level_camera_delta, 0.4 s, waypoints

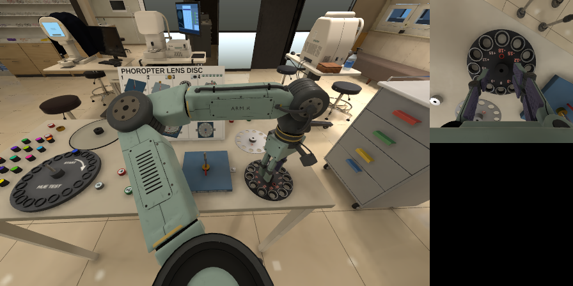R 185 385 277, 0 100 0, -88 0 -47, 46. Base. Camera 435, 0 69 72, 100 0 0

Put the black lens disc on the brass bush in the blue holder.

R500524500 B500500500
